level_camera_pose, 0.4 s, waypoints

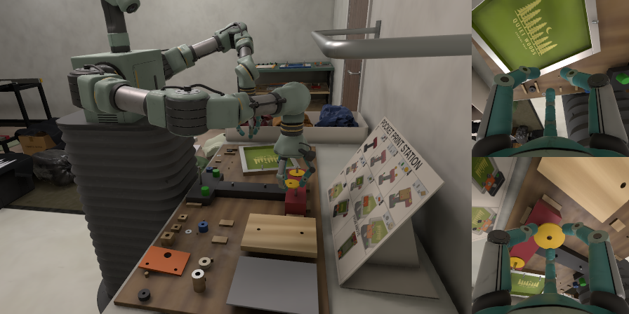R 134 408 758, -1 100 0, -99 -1 14, 45, tips 0 -31 146, 26 15 146, -26 15 146. L 33 381 1144, 0 100 0, 14 0 -99, 39, tips 0 27 147, 24 -14 146, -24 -14 146. Base. Camera 521, -2 39 92, 100 6 0
R533602440499600500401499514045t500500500i500500500m500500500 L508595536500600500514500401039t500500500i500500500m500500500 B500500500

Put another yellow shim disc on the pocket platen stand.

R538602443500600500401500512030t500507498i493495497m507494497 L508595536500600500514500401038 B499501500
